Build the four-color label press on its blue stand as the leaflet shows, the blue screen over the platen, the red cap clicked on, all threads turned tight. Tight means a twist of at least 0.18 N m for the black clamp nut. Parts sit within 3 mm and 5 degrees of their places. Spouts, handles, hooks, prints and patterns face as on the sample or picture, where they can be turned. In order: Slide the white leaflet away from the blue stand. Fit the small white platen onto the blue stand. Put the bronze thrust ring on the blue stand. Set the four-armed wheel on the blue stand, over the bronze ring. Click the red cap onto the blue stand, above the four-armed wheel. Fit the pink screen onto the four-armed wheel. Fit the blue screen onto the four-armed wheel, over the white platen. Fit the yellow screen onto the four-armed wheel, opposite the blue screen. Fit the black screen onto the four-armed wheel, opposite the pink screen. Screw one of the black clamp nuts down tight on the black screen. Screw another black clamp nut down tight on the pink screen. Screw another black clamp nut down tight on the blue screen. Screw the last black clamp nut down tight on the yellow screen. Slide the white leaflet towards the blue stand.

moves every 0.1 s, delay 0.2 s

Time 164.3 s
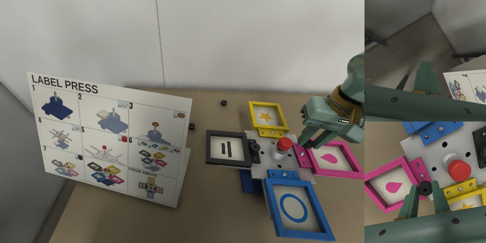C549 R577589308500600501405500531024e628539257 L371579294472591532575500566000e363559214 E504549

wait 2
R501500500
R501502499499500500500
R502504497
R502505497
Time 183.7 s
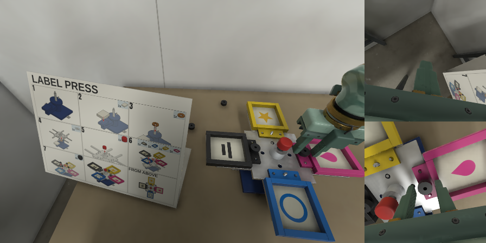C549 R577595306499600499599501488035e629546255 L371579294472591532575500566000e363559214 E504549

R500499500501444501500
R500500499500444500500
R500500500500444500500
R500500500500444500500
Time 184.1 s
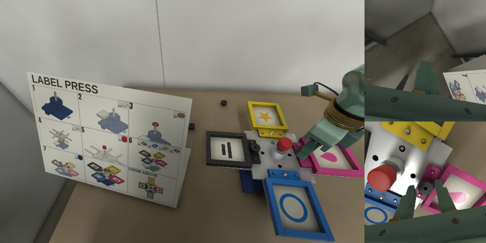C549 R577595306499600499575501566035e629544255 L371579294472591532575500566000e363559214 E504549

R500499500501445500500
R500499500501444501500
R500500499500444501500
R500500499500444500500
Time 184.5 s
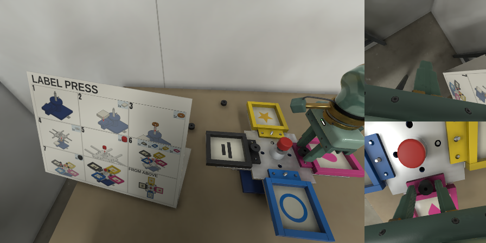C549 R577595306499600500501500600035e629542255 L371579294472591532575500566000e363559214 E504549

R500499500500445500500
R500499500500444500500
R500499500501447500500
R500500499501459500500
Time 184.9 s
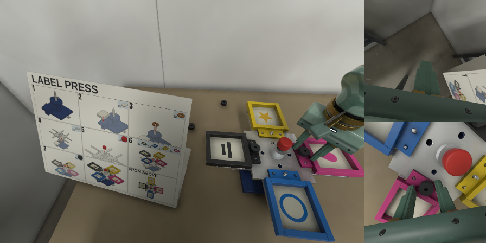C549 R577595306499600499427500568035e629540255 L371579294472591532575500566000e363559214 E504549

R500501499500474500500
R500501500500487500500
hold
hold
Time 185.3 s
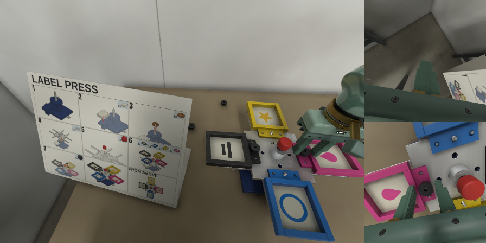C549 R577595306499600500401499513035e629538255 L371579294472591532575500566000e363559214 E504549

hold
hold
R500499500500508500465
R500499499499519500500
R500500499499535500500
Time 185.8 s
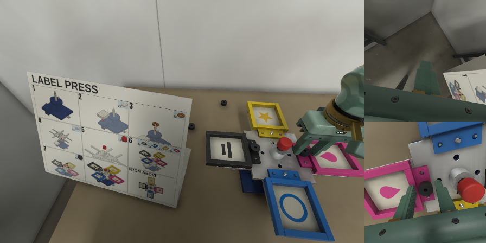C549 R577595306499600500401499511035e629538255 L371579294472591532575500566000e363559214 E504549

R500500499500548500500
R501500499500554500500
R501500500499556500500
R501500500499556500500
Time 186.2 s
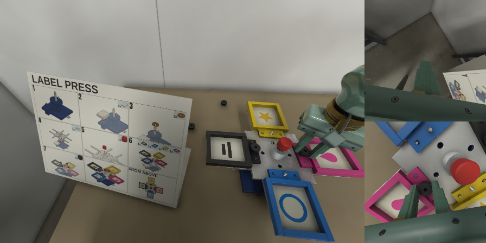C549 R577595306499600500423499563025e629540255 L371579294472591532575500566000e363559214 E504549

R501500500499556499500e500501501
R500500499499556499500
R500500499499556500500
R500500499499556500500
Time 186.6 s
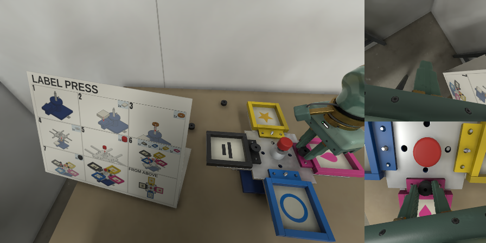C549 R577595306499600500495500600025e629541255 L371579294472591532575500566000e363559214 E504549

R501500499498556500500
R500499498498556500500
R500499498499556500500
R500499499499556500500
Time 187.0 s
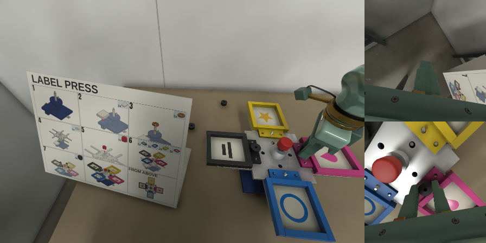C549 R578595306499600500571501570025e629543255 L371579294472591532575500566000e363559214 E504549

R500499499499556500500
R500499499500556500500
R500499499500556500500
R500499499500556500500
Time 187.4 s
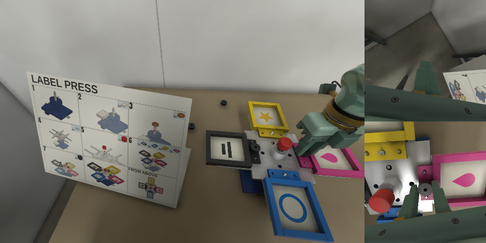C549 R577595306499600499600501495025e628546255 L371579294472591532575500566000e363559214 E504549

R500499499500554500500
R500499499500544500500
R500499499499534500500
R499499499499529500500
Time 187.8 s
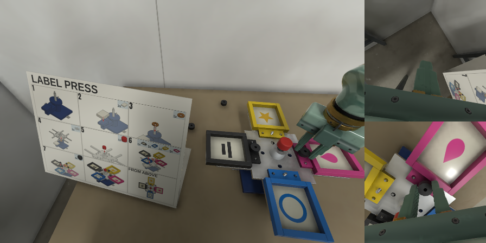C549 R578595306499600500565500424025e628549255 L371579294472591532575500566000e363559214 E504549

R499499499500528500500
R499499500500528500500
R499499500499528500500
R500499500499527500500
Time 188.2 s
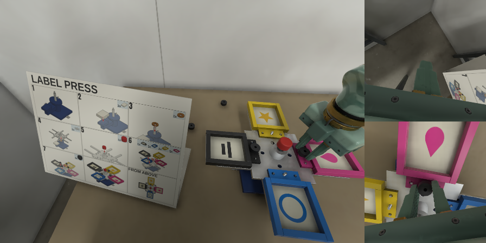C549 R577595306499600500526500403025e628551255 L371579294472591532575500566000e363559214 E504549

R500499500500527500500
R499499499500528500500
R499499499499528500500
R499499500499528500500
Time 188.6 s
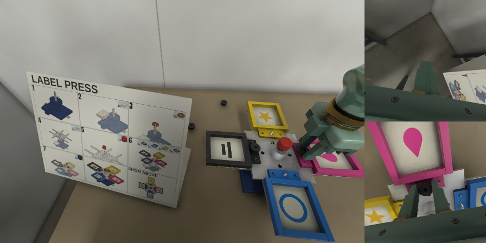C549 R578595306499600500485500401025e627553255 L371579294472591532575500566000e363559214 E504549

R499499500499528500500
R499499500500527501500
R500499500500527501500
R500499500499528500500
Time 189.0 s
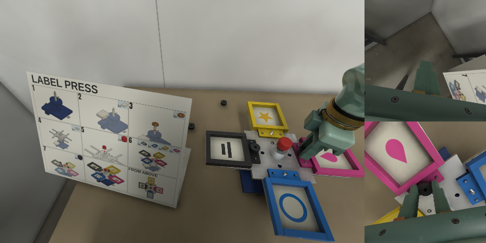C549 R577595306500600499445499416025e627555256 L371579294472591532575500566000e363559214 E504549

R500499500499527501500
R500499500500519501500
R500499501500511500500
R500499501500508500500
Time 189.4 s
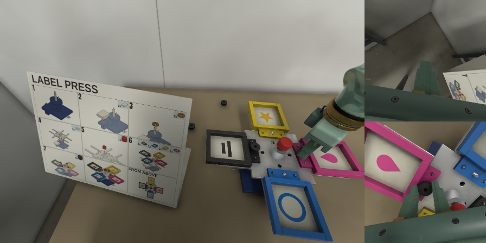C549 R578595306499600499418499443025e626558255 L371579294472591532575500566000e363559214 E504549

R500500500500497500500
hold
hold
hold
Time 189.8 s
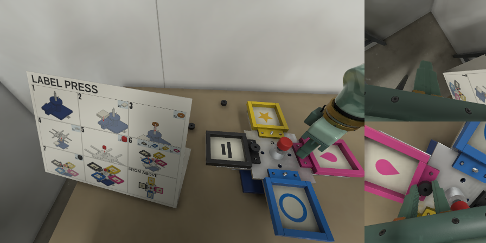C549 R578595306500600500416500445025e626558255 L371579294472591532575500566000e363559214 E504549

hold
R500500498500500500512
hold
hold
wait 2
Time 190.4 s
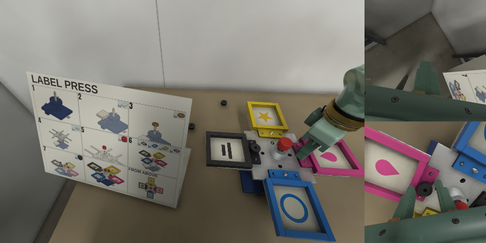C549 R578595306500600500416500446036e626558255 L371579294472591532575500566000e363559214 E504549

R500499500
hold
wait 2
R500492500
R500483500
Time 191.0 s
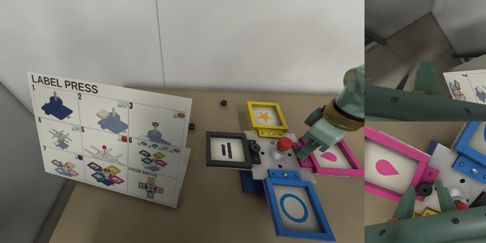C549 R578595306500600500416500445036e626558255 L371579294472591532575500566000e363559214 E504549

R499469500500499500500
R497459501500497500510e501473511
R491461506500489500500e497469517
R482469511500478500500e491471523
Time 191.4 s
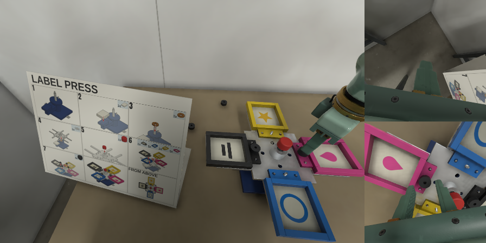C549 R577585306500600500417499444036e626555257 L371579294472591532575500566000e363559214 E504549

R471482516499466500500e484477530
R463494521500457500500
R458504524500452500500
R457511524500450500500
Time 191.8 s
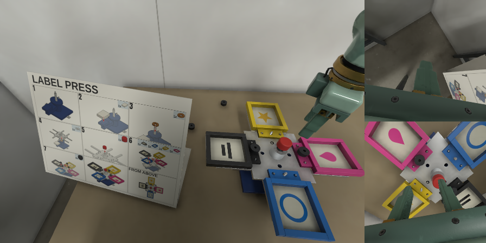C549 R568575312500600499445499417046e623543267 L371580294472591532575500566000e363559214 E504549

R456518524500449500500
R456523525501449501500
R456527525501449501500
R456527524501449501500
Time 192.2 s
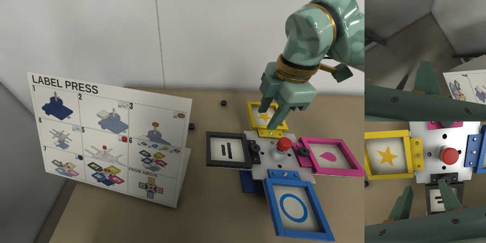C549 R549580322501600499517499401046e610540283 L371580294472591532575500566000e363559214 E504549

R456527525501449501500
R456527525500449500500
R457526524501451500500
R458525523501452501500
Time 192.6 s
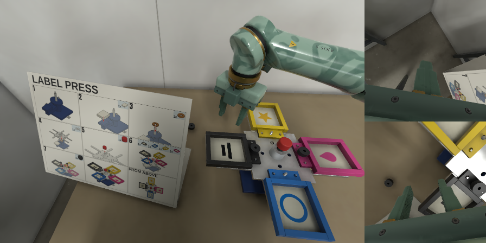C549 R530592333501600499580499440046e593542294 L371580294472591532575500566000e363559214 E504549

R463523521500457501500
R468520518500464501500
R474516514501471501500
R480512510501477501500
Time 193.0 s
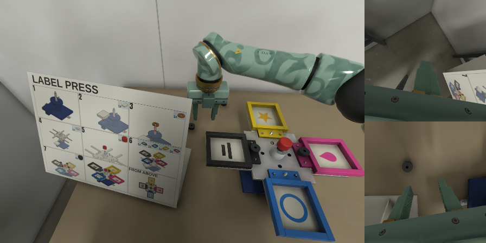C549 R514602343501600499600499504046e574543301 L371580294472591532575500566000e363559214 E504549

R487508507501484501500
R492505504500491501500
R497503502500496501500
R499501500
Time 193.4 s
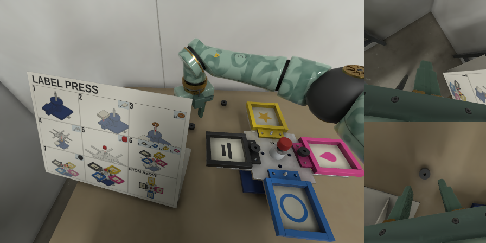C549 R506607347500600500594500534046e563544303 L371580294472591532575500566000e363559214 E504549

hold
hold
hold
hold
R501507501500504500500
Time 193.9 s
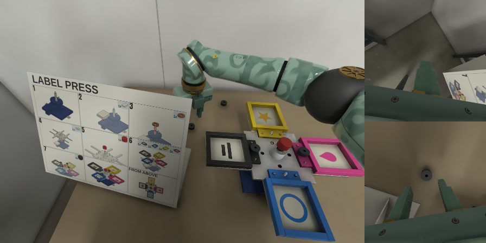C549 R505607348500600500593501536046e562545303 L371580294472591532575500566000e363559214 E504549

R501516502500508499500
R501523502500508499500
R501526501501506500500
R500522500
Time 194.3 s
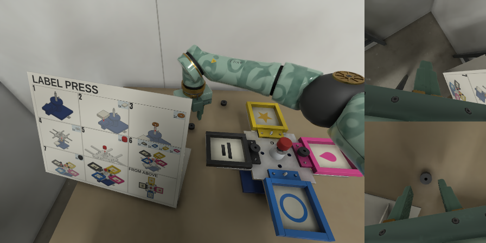C549 R506612348500600499596500529046e561547303 L371580294472591532575500566000e363559214 E504549

R500515499
R500507500500500500500
R500502500
hold
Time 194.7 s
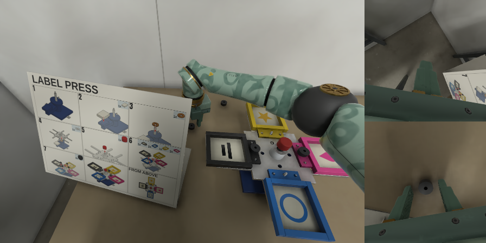C549 R506621348500600500597500525046e560552302 L371580294472591532575500566000e363559214 E504549

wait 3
R501499500
hold
R500499499
R500499499
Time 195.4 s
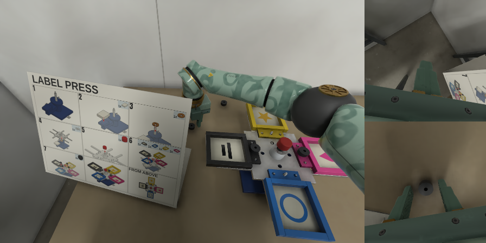C549 R506621349500600500597500525046e559553302 L371580294472591532575500566000e363559214 E504549

hold
R500499500500500500460
R500500500500500500460
R500500499500500500462
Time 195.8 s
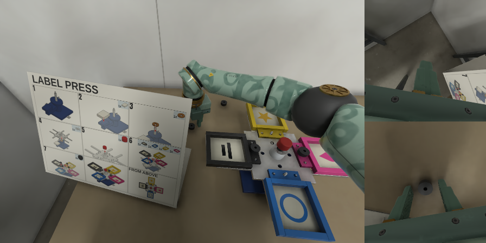C549 R506621348500600500597500525046e560553302 L371580294472591532575500566000e363559214 E504549

hold
R500498500
R500491500e503500500
R501480499500499500500e506492502
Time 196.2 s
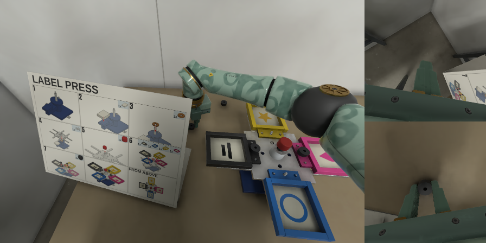C549 R506621348500600500597500525024e560553302 L371580294472591532575500566000e363559214 E504549

R505465496500494500500
R509452491500487500500
R518449482499474499500
R526451474499461499500
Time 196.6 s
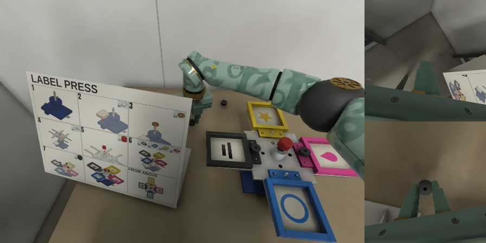C549 R507612348500600501596500529024e563548302 L371579294473591532575500566000e363559214 E504549

R532459469499453499500
R536467466498448499500
R537474465498446499500
R536478465499446499500
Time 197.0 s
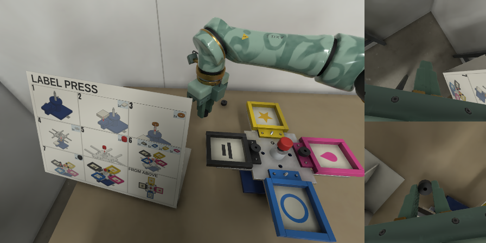C549 R516591338500600502569498573024e578533300 L371579294473591532575500566000e363559214 E504549

R536482465499445499500
R536486465498445499500e540489473
R537490464498445499500e539491470
R537493464499445499500
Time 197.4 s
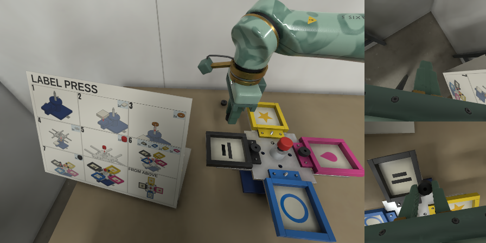C549 R532581323500600502495498600024e597523290 L371579294473591532575500566000e363559214 E504549

R536496464499445500500
R535499465499446500500
R533503468499450499500
R529507472499456499500
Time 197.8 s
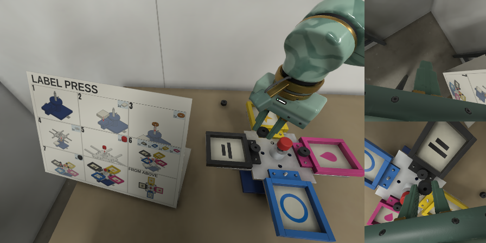C549 R547578308499600502424498565024e613520276 L371579294473591532575500566000e363559214 E504549

R522515479499467499500
R514522486499478500500
R507520493499489500500
R502514497
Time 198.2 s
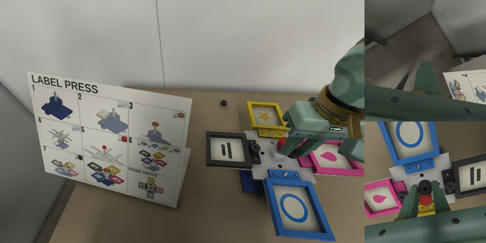C549 R559582297498600501400498507024e624522262 L371579294473591532575500566000e363559214 E504549

R500507499
hold
hold
R500500499
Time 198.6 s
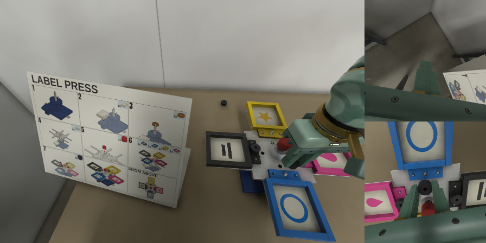C549 R561588295498600500400498497024e625525261 L371579294472591532575500566000e363559214 E504549

R500501498
R499502497
R499503497
R499503497500500499500
R499503497
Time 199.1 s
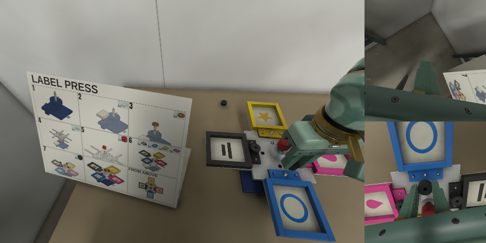C549 R561589294498600500400498497024e625525261 L371579294472591532575500566000e363559214 E504549

R499503497
R499503496
R499503496
R500503498
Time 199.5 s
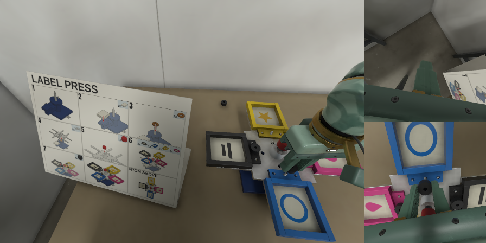C549 R560590293499600500400499497024e625526261 L371579294472591532575500566000e363559214 E504549

R500504499
R500505500
R500504500
R500504500
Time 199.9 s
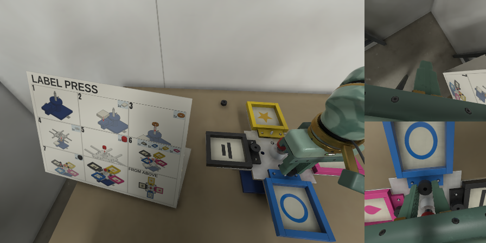C549 R560592292499600500400499497024e625527261 L371579294472591532575500566000e363559214 E504549

R500504499
hold
hold
R500500499500508499500
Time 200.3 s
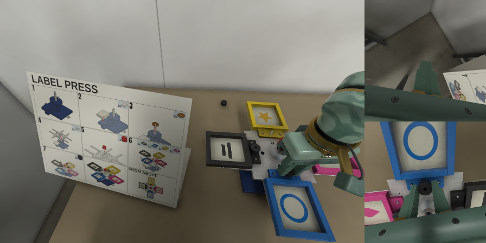C549 R560594292499600500400499497024e625528262 L371579294472591532575500566000e363559214 E504549

R500500499500519499500
R500500499500534500500
R500500499500548500500
R500500499500554500500
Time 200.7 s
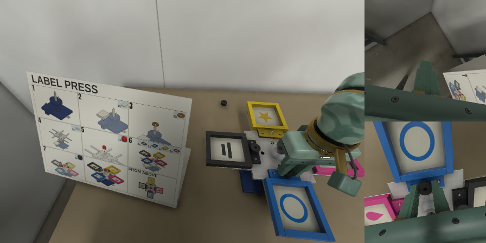C549 R560594292499600500401499511024e625528262 L371579294472591532575500566000e363559214 E504549

R500500499500556500500
R500500499500556500500e499504501
R500500499500556500500
R500500499500556500500
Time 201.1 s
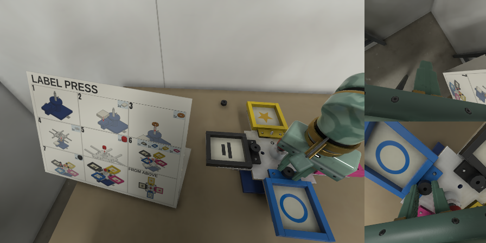C549 R560594292500600500436500577024e626531262 L371579294472591532575500566000e363559214 E504549

R500500499500556501500
R500500499500556501500
R500500500500556500500
R500500500500556500500
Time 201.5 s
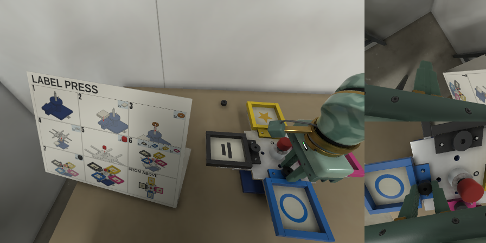C549 R560594292500600500514500599024e626534261 L371579294472591532575500566000e363559214 E504549

R499500500500556501500e500504500
R500500500500556501500
R500500500500555501500
R500500500500556501500
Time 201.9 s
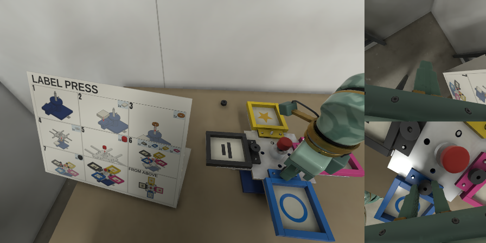C549 R560594292500600500583500555024e626537262 L371579294472591532575500566000e363559214 E504549

R500500500500556501500
R500500500500556501500
R500500500500556501500
R500500500501556501500
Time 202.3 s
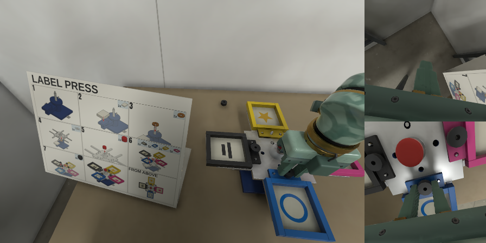C549 R560594292500600500597500476024e626540262 L371579294472591532575500566000e363559214 E504549

R500500500501556500500e500505500
R500500500500556500500
R500500500500554500500
R500500500501546500500
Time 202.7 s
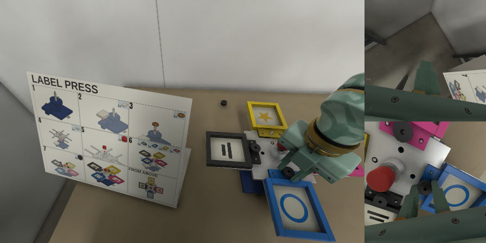C549 R560594292500600500547500412024e626543262 L371579294472591532575500566000e363559214 E504549

R500499500501538500500
R500499500501534500500
R500499500501532500500
R500500500501527500500
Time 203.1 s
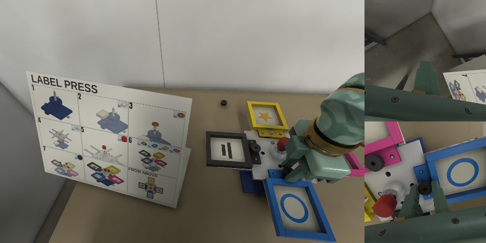C549 R560594292500600500479500402024e625546262 L371579294472591532575500566000e363559214 E504549

R500500500501521500500
R500500500501512500500
hold
hold
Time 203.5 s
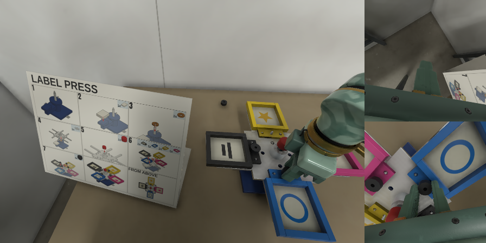C549 R560594292500600500442500419024e625548262 L371579294472591532575500566000e363559214 E504549

R500499500500492500511
R500497500500481500500
R500497499500465500500
R500499499500452500500
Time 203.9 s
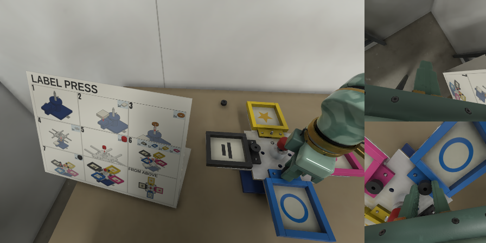C549 R560594292500600500442500418032e625548261 L371579294472591532575500566000e363559214 E504549

R500500500500445500500e501488500
R500500500501444499500
R500499499501444499500
R500499499500444500500
